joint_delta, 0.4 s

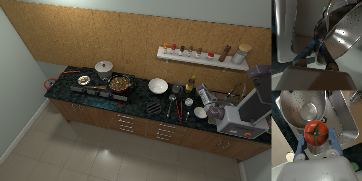R joints 132 70 48 119 53 -24 68, 354 -242 1049, 13 48 -87, 96 -26 0, 59. L joints 98 25 51 115 24 9 1, 320 26 912, 8 -49 -87, 15 -85 50, 4. Torso joints 560. Base. Camera -785 737 2336, 63 14 -77, 23 -97 1

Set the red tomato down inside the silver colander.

R513496479499489498500498 L370342509260459468479496 T501 B500500500
